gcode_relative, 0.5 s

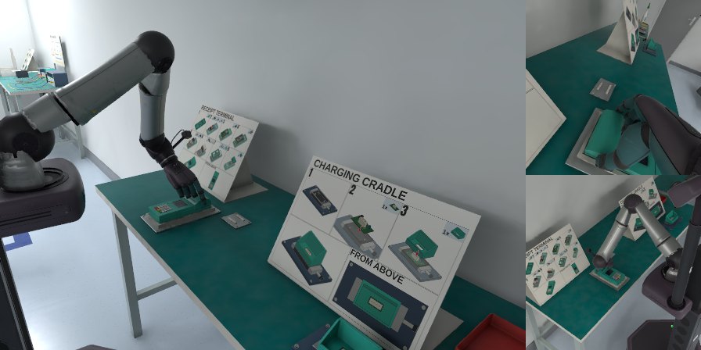R 491 109 53, 34 4 -94, 12 -99 0, 50, tips 15 2 125, 16 91 126, 7 44 69, -10 40 61, -21 40 55. Base. Camera 93 -976 583, 48 80 -37, 86 -51 0

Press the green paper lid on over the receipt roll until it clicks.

G91 G1 X-2.3 Y0.1 Z6.7 A0.9 B-9.6 C-0.1 S35.4
M100 (index) -1.2 1.0 -0.6
M100 (middle) 0.0 0.1 -4.6
M100 (ring) 0.1 0.0 -2.5
M100 (little) -1.1 1.4 -2.8
